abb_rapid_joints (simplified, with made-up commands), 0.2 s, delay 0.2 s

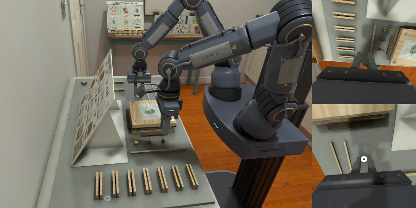R joints -22 44 -34 100 4 39 -96, 478 -223 38, 0 0 -100, 100 0 0, 19. L joints 3 23 11 103 -28 61 23, 447 211 159, 0 0 -100, 0 -100 0, 20. Torso joints 533. Base. Camera 619 835 656, -18 -83 -53, -98 17 7
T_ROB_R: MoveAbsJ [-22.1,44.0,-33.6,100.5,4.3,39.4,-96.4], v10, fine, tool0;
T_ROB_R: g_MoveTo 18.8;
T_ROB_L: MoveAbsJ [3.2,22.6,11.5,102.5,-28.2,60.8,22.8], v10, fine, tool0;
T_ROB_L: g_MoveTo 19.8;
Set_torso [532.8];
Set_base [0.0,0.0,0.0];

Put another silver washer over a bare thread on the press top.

T_ROB_R: MoveAbsJ [-37.9,35.8,-36.9,110.2,1.1,41.9,-84.6], v400, fine, tool0;
T_ROB_R: g_MoveTo 0.0;
Set_base [0.0,0.1,0.0];
